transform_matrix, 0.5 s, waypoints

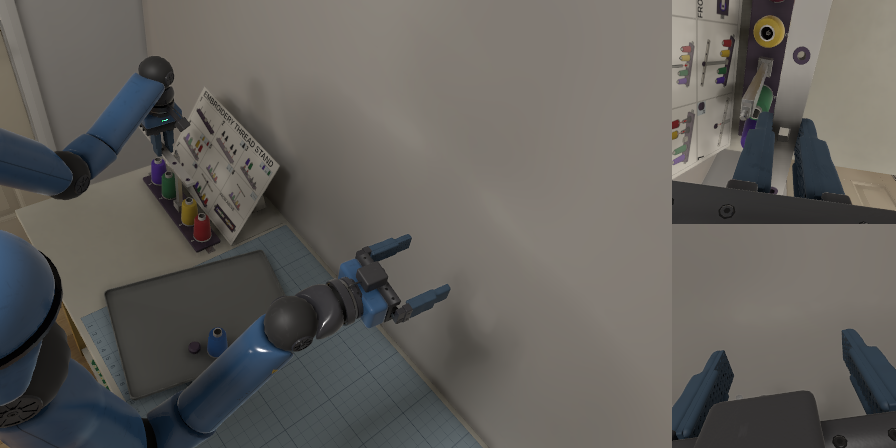R 614 -309 574, 98 -17 9, -17 -99 0, 94. L 552 466 253, 0 0 -100, -100 0 0, 20. Base. Camera 111 -554 1198, 52 45 -73, 77 -62 17
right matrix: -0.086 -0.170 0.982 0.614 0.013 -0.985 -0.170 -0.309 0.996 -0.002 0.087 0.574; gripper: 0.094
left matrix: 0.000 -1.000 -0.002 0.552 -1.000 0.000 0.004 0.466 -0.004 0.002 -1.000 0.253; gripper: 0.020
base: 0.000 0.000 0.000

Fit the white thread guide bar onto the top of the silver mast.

right matrix: -0.086 -0.170 0.982 0.614 0.013 -0.985 -0.170 -0.309 0.996 -0.001 0.087 0.573
left matrix: -0.009 -1.000 -0.006 0.587 -1.000 0.009 0.009 0.464 -0.008 0.006 -1.000 0.241; gripper: 0.011
